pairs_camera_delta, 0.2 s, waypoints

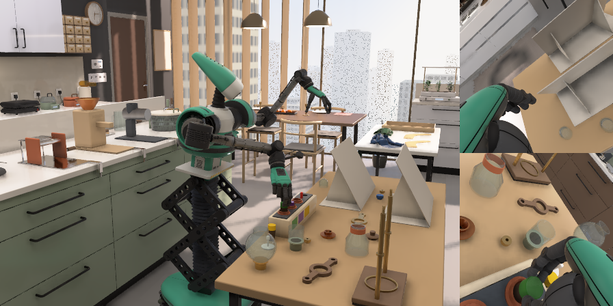R 215 194 1755, 0 98 21, 17 20 -96, 23, tips 15 28 124, 23 65 125, 6 66 125, -10 43 56, -22 42 51. L 472 -227 2405, 0 98 22, -90 -9 43, 96, tips 15 12 123, 21 -106 124, 4 -106 125, -13 -107 122, -28 -104 102. Base. Camera 1470, 0 -98 -21

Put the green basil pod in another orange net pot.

R: position x=+0 y=+16 z=+3 rotation rx=+0.5 ry=+0.6 rz=+0.6 grip=-14 thumb thumb_x=+1 thumb_y=+15 thumb_z=-4 index index_x=-1 index_y=-8 index_z=-2 middle middle_x=+1 middle_y=-7 middle_z=-2 ring ring_x=+0 ring_y=+0 ring_z=+0 little little_x=+1 little_y=+0 little_z=+0 | L: position x=+0 y=+1 z=+1 rotation rx=-0.1 ry=+0.1 rz=+0.0 | base forward=+0 left=+0 turn_left=-0.1
